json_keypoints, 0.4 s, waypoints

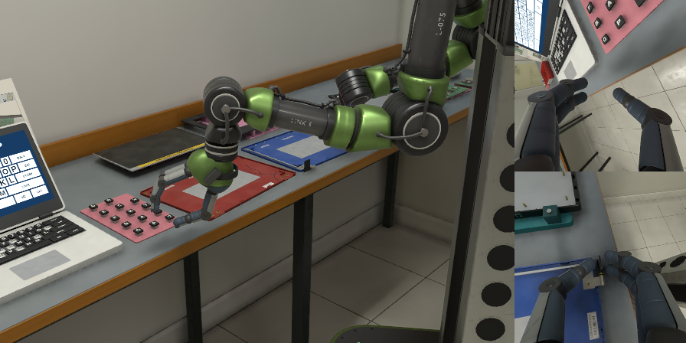R 139 -317 25, -52 -44 -73, -72 68 11, 13, tips 0 -15 145, 12 14 147, -12 15 146. L 541 328 88, 69 14 -71, -69 -14 -71, 36, tips 0 27 145, 12 -26 146, -12 -26 146. Base. Camera 240 1326 605, 12 -91 -39, -99 -13 -1
{"right": {"points": [202.3, -263.9, 112.6, 151.2, -327.6, 23.1, 127.7, -305.4, 26.7], "thumb": [0.0, -15.2, 145.3], "index": [11.5, 14.3, 146.5], "middle": [-11.5, 14.5, 146.2]}, "left": {"points": [458.4, 311.7, 173.4, 521.9, 324.2, 68.5, 560.8, 332.2, 108.1], "thumb": [0.0, 27.2, 145.3], "index": [11.5, -26.0, 146.5], "middle": [-11.5, -26.0, 146.5]}, "base": [0.0, 0.0, 0.000]}

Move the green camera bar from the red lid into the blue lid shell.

{"right": {"points": [201.5, -263.7, 156.4, 150.5, -327.6, 67.0, 126.8, -305.2, 70.6], "thumb": [0.0, -15.4, 145.2], "index": [11.5, 14.4, 146.5], "middle": [-11.5, 14.7, 146.1]}, "left": {"points": [458.3, 311.6, 173.4, 521.7, 324.2, 68.5, 560.8, 332.2, 108.2], "thumb": [0.0, 27.5, 145.3], "index": [11.5, -25.8, 146.0], "middle": [-11.5, -25.8, 146.0]}, "base": [0.0, -0.3, 0.000]}
